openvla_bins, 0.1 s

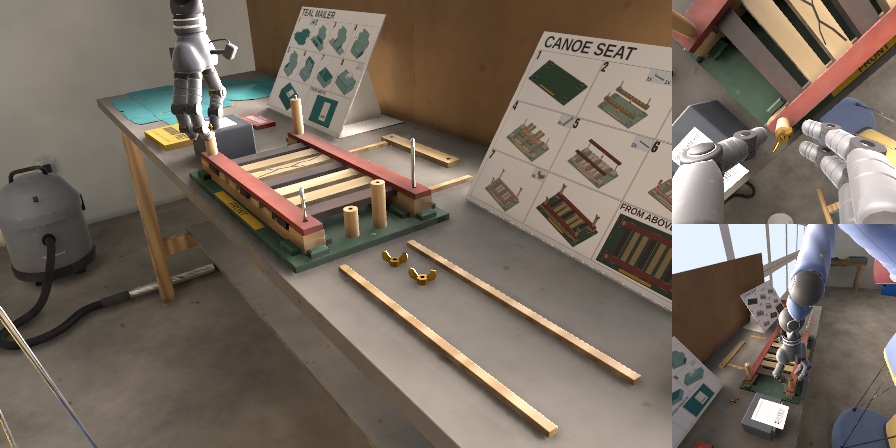R -258 -198 1168, 7 90 43, -29 43 -85, 43, tips 0 -33 177, 15 32 178, -15 32 178. Base. Camera 1244, -8 -90 -43

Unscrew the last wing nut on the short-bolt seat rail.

128 128 128 131 162 145 72 128 128 128 128 128 128 128 128 128 128 128 128
